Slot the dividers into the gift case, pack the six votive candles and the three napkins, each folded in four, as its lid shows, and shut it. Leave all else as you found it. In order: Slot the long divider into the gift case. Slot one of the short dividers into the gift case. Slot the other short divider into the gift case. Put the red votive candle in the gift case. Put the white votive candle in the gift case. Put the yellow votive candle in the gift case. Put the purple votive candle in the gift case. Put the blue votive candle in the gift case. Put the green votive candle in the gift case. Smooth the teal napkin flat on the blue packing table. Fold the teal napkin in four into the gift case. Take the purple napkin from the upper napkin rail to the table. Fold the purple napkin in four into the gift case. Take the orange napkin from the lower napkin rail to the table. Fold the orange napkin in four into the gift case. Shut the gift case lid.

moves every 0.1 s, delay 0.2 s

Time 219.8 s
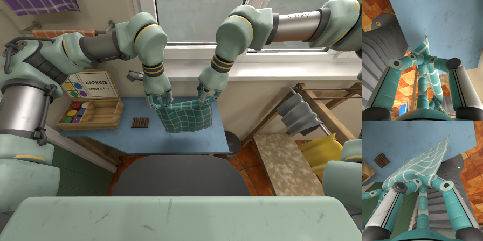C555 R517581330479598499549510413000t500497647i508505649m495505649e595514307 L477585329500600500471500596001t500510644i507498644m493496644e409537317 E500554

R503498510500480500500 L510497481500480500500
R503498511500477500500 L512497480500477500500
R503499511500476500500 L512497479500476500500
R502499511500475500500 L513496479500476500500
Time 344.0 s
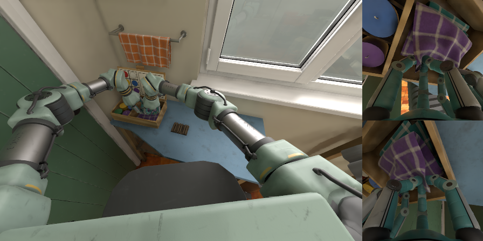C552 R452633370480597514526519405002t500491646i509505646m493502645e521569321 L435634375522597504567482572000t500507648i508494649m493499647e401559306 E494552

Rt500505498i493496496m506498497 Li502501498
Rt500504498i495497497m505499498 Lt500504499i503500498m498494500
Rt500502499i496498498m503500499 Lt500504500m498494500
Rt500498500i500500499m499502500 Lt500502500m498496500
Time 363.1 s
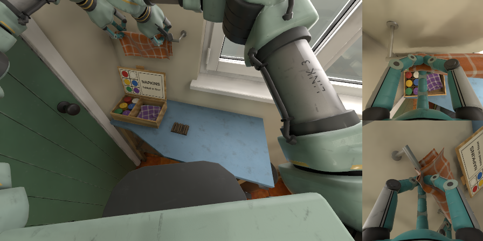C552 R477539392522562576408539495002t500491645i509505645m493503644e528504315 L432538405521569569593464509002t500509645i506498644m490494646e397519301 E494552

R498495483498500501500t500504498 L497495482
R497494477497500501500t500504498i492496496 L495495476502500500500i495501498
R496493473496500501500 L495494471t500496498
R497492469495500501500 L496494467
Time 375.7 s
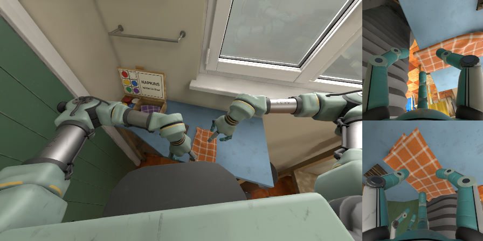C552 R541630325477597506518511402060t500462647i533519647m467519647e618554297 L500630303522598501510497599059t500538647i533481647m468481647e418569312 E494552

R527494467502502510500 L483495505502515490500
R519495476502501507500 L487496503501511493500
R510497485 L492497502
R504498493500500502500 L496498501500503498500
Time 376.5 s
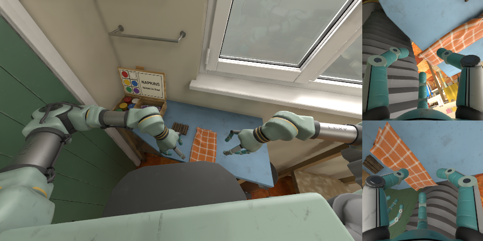C552 R555627310461591511513518402061t500461647i533519647m466519647e636553269 L492628307537593496534490593062t500539647i534481647m466480647e400570305 E494552

hold
hold
L499499498
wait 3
L499499499
hold
R500499499
Re501507497
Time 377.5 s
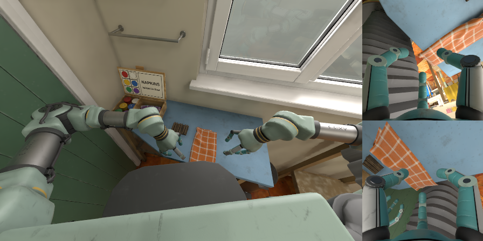C552 R555627310461591511513517402061t500461647i533519647m466519647e636553269 L492628306537593496534490593062t500539647i534481647m466480647e400570305 E494552

hold
Re501513495
hold
Re501514495
hold
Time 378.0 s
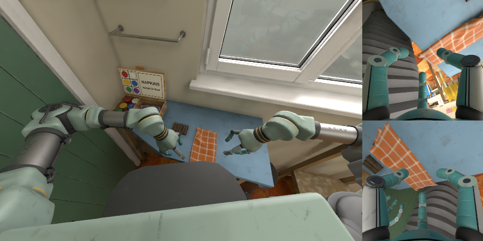C552 R555627310461591511513517402061t500461647i533519647m466519647e636554268 L492628306537593496534490593062t500539647i534481647m466480647e400570305 E494552

Re500513496
Re499515496
hold
Re499517495
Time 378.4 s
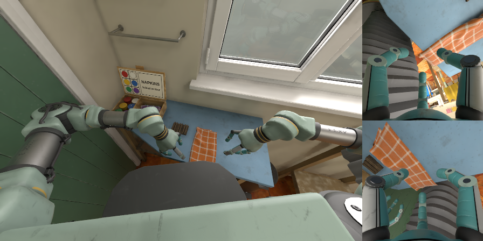C552 R555627310461591511513517402061t500461647i533519647m466519647e636557266 L492628306537593496534490593062t500539647i534481647m466480647e400569305 E494552

hold
Re498518495
Re498518495
Re497521494
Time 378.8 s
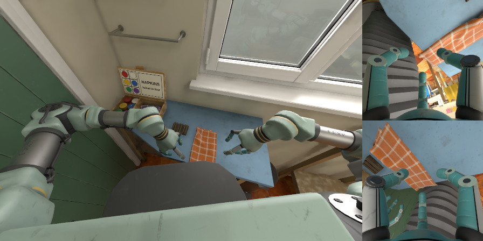C552 R555627310461591511513517402061t500461647i533519647m466519647e636562264 L492628306537593496534490593062t500539647i534481647m466480647e400570305 E494552

Re497521494
Re496524493
Re495525493
Re494528492
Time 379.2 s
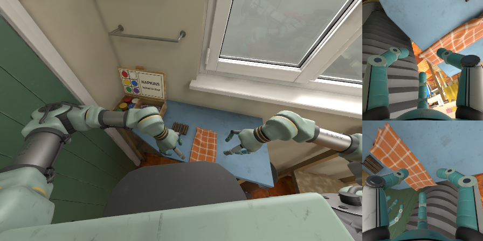C552 R555627310460591511513517402061t500461647i533519647m466519647e635569262 L492628306537593496534490593062t500539647i534481647m466480647e400570305 E494552

R499499498501500500500e494526491 L499499498500500499500
R497501494501500502500e497518489 L500501498501501497500
R496503489503501505500e501507483 L501503496501503494500
R492507482504501509500e506499475 L502506494502506489500
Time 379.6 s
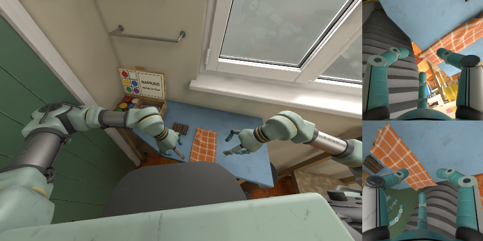C552 R555627310460591511513518402061t500461647i533519647m466519647e634575260 L492628306537593496534490593062t500539647i534481647m466480647e400570305 E494552

R490510476506502512500e508497465 L504508493503508485500
R487512470507502515500 L505511491503510482500
R486513467508502516500 L506512491503511480500
R485514465508502517500 L506513490503511479500
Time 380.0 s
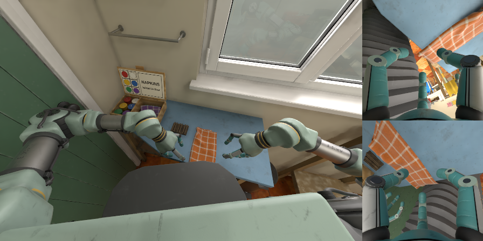C552 R552630305452586516510523403061t500461647i533519647m466519647e636576249 L493630305547588495539484591062t500539647i534481647m466480647e395576300 E494552

R485515465508501518500 L507514490504511478500
R485516466507502518500 L507514490504511478500
R487517469507502516500 L507516492504510480500
R488521475506502512500 L507518493503508484500
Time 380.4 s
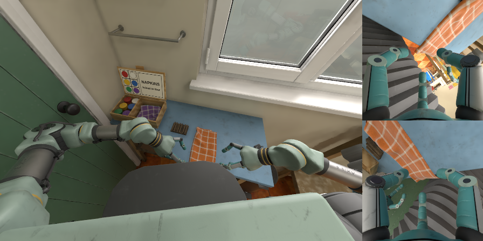C552 R548633296439576522504531405061t500461647i533519647m466519647e637575239 L496633302562578491544474586062t500539647i534481647m466480647e391583293 E494552

R489524482505501509500 L507522494502505488500
R490528490 L507525495501503493500
R491528496 L506526496
R493524499 L505521497
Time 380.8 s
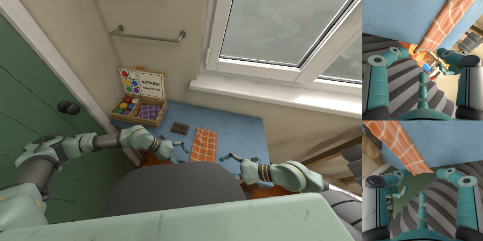C552 R544641288429564529497538408061t500461647i533519647m466519647e634580226 L499640300576564487546462580062t500539647i534481647m466480647e389592286 E494552

R495517499 L503515498
R497509499 L502508498
hold
R499501499
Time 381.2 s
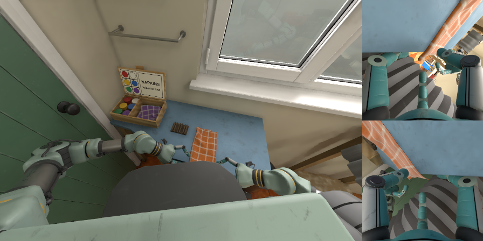C552 R542648288428562529497539408061t500461647i533519647m466519647e631586224 L501646299577563486546461580062t500539647i534481647m466480647e391595285 E494552

hold
hold
L499499499
R498498500m501500500 L500499499t500499500i499500500m501500500
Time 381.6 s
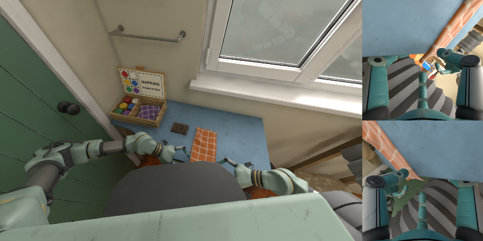C552 R541649288428563529497539408061t500461647i533519647m466519647e631587224 L501647299577563486546461580062t500539647i534481647m466480647e391596285 E494552

R494498501 L502499499
R488498503t500501500i499499500 L505499499t500498500i498501500m502501500
R480498506 L509499498t500495499i494504499m506504499
R475498508t500502499i498499499m502499499 L512499498t500499500i499501500m501501500
R472498509t500506498i493496498m507496498 L514499497
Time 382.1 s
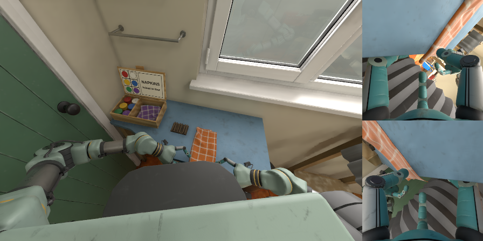C552 R540649288428563529497539408060t500462647i533519647m467519647e629590224 L502647299577563486546461580059t500538647i532481647m468481647e392596285 E494552

R472499509t500501500i499500500m500499500 L515499496t500499500i500500501m500500501
R474500508t500505499i493496499m506496499 L517500495i499500500m501500500
R477500507t500502501i499499501m501499501 L517500494i499500500m501500500
R481499505t500503499i496497499m504498499 L516499495t500495499i493504498m507504498
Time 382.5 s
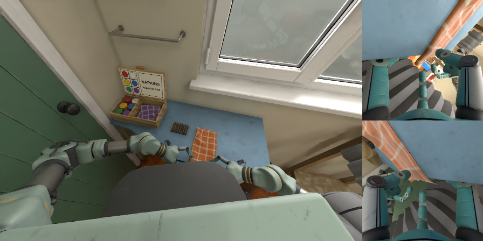C552 R532649291428563529497539408052t500466646i529517646m471517646e624598225 L506647299577563486546461580056t500536647i531482647m469482647e395597286 E494552

R486498503t500508498i490494497m510495497 L512499496t500491498i487508496m512508496
Rt500513496i483490493m517491494 L507498497t500500501i500501500m500501500
R496497500i487492495m513492495 L503497498t500498501i499501501m501501501
R499497499t500511497i488493495m512493495 Lt500501501m498499502
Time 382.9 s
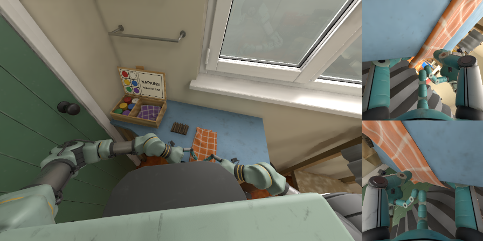C552 R526649293428563529497539408036t500472645i521513644m478513644e618606227 L511648297577563486546461580038t500529645i522486645m477487644e399600288 E494552

R500496499t500506499i495496499m506497499 L499497499t500495499i495504499m506503499
R501496499t500507499i493496498m507496498 L498498499t500490496i487508495m513507495
R501496499t500503500i497498500m503498500 L497499500t500490497i488508495m513507495
R502497499t500502501i499499501m501499501 L497500500t500487496i485509493m515509493
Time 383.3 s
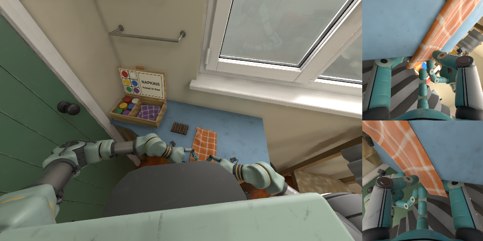C552 R525648293428563529497539408009t500484641i509505640m491505639e618606227 L512647297577563486546461580040t500529646i523486646m476487646e399600288 E494552

R502497499t500499502i502501503m498502503 L497500500t500493498i492505497m508505497
R502497498i501500502m499501502 L497500500t500492498i491505497m508505497
R502498498t500501501i500500501m501500501 L497500500i495503499m504502499
R502498498i498499500 L497499500t500501502i501499502m500499502
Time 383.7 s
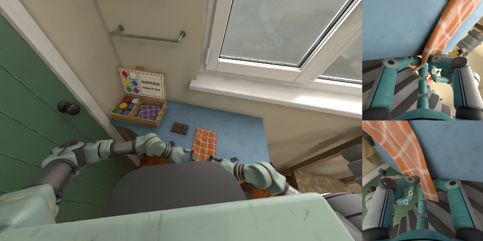C552 R526648293428563529497539408008t500486643i509505642m490505642e619605227 L511647297577563486546461580006t500515642i508495640m492496640e399599288 E494552

R502499498t500502500m502499500 L496499500i501499502
R502499498t500502499i498498499m503499499 Lt500501501i500500501
R502499498t500503499i497498499m503498499 L497499499m502500500
R502499498m504498498 L497499499t500499500
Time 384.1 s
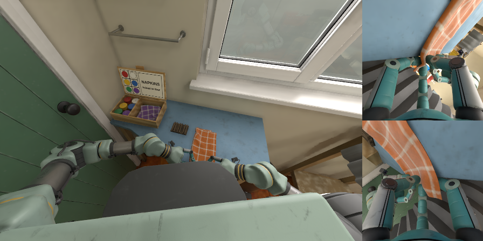C552 R527647293428563529497539408007t500487644i508505643m491505643e620604227 L510648298577563486546461580007t500514643i508495642m491495642e398599287 E494552

R502499498t500503499i496498498 L496499499i499501500
R503499498t500504499i495497498m505497498 Lt500498500i498502499
Rm506497497e504495502 L496499500m503501499
R502499498t500505498i495496497 Lt500498500i497502499
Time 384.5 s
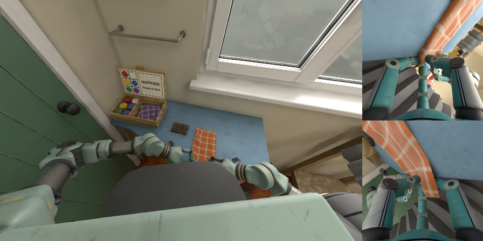C552 R528647292428563529497539408006t500487644i508505643m491505643e620603227 L509648298577563486546461580007t500514644i508495643m491495643e397599287 E494552

Rt500507497i492495496m509496496 Lt500497499i496503498m505502498
Rt500509496i490494494m511495494 Lt500495498i493504497m508503497
Rt500510495i488493493m513494493 Lt500493497i491505495m510505495
R501499499t500512494i486492491m515493491 Lt500491496i489506493m512506493
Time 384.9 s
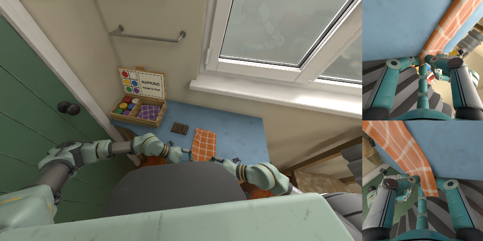C552 R528648292428562529497539408005t500488645i507505644m491504644e621603227 L509648298577563486546461580005t500513644i508496644m491496644e397599287 E494552

Rt500513493i485491490m516492490 Lt500490495i487507491m514507491
Lt500489495i486508491m515507491
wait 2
Li485509490m516507490
Lt500489495
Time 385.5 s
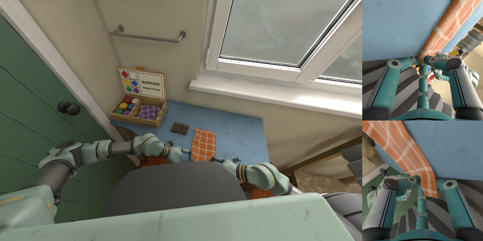C552 R528648292427562529497539408004t500488645i507504644m491503644e621603227 L509648298577563486546461580003t500510644i507496644m491497644e397599287 E494552

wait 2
R501496500499500499500 L498496501500500501500t500489494m517508490
R501492503498500499500 L499492503
R502485507497499498500 L501485507499501503500
R503479510496499498500 L502479510498501504500i484509489
R504473514495498497500 L504473514497502506500e510475526
R504468517494498496500 L506468516497502507500
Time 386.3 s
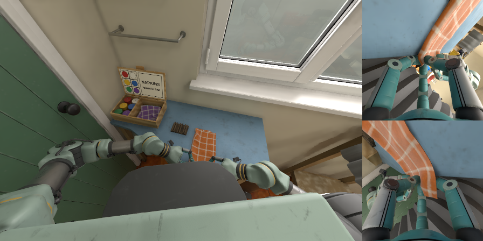C552 R528645294428564528497537407004t500488645i507504644m491503644e622602231 L509646299576564486547462580003t500510644i507496644m491497644e398597290 E494552

R504463520495498495500 L507464519498503508500
R504459523495498494500 L508460522499502508500
R505456526496498492500 L509456525501502509500i485509490
R506453528497498491500 L509453528502502510500t500494497i491506494m511504494
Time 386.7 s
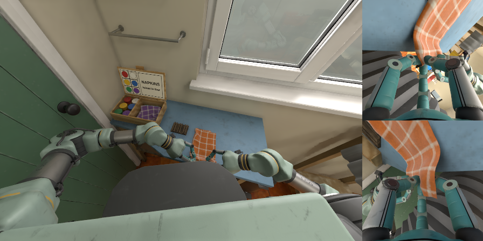C552 R530636299430568522500532405004t500488645i507504644m491503644e624599242 L511637304571568482551468580003t500510644i507496644m491497644e402588298 E494552

R507451531498498490500 L509450531503502511500t500498499i495503497m506502497
R507449532498498490500 L510449532504503512500
R506448533498497489500 L509447531505502512500t500497499
R504446531499497489500 L508446530506502512500
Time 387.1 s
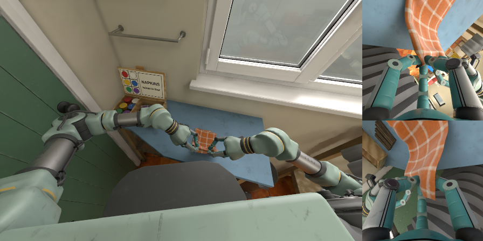C552 R531625307435574519504528404004t500488645i507504644m491503644e625595255 L514625312564575482555472578003t500510644i508496644m491497645e408577306 E494552

R501445529500497490500 L505445527506501511500
R497443525501497490500 L501444523507501511500i494503497
R494442521502496491500 L497442519507501510500m507502497
R490441518502496491500 L493442516507501510500
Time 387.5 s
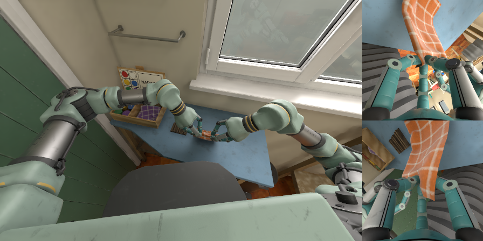C552 R533607317445582516511526404004t500488645i507504644m491503644e621585279 L516607322552584485561475575004t500511645i508496644m491497645e418556314 E494552

R486443517502496492500 L489443514507500510500
R481446517503496493500 L484447514507500509500
R474453518503497494500 L476453515507499507500
R466459519503497496500 L468460518506499506500
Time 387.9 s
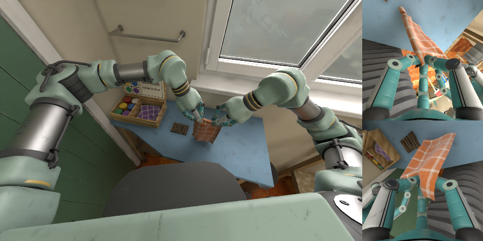C552 R531590324452586515517527405004t500488645i507504644m491503644e614574296 L514590328543590492564476573004t500511645i508495645m491497645e421538315 E494552

R458467521503498497500 L459467520505498504500
R452473523503499498500 L453473522504498503500
R449477524503499499500 L449477522503498502500
R447479524503499499500 L447479523503498502500
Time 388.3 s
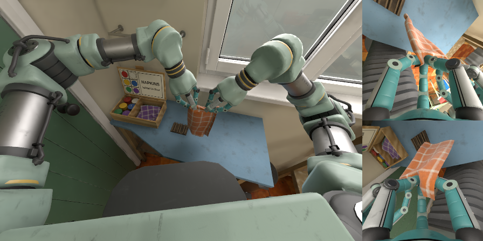C552 R521578330455588517521528406004t500489645i507504644m491503644e601565311 L505578334537593498565476572004t500511645i508495645m491497645e415528312 E494552

R447480524503499499500 L447481523503498502500
R446482523503500499500e446484527 L446483523504498502500
R446485523503500500500t500511494 L445486522
R445489522503501500500t500510495 L445489522503499501500
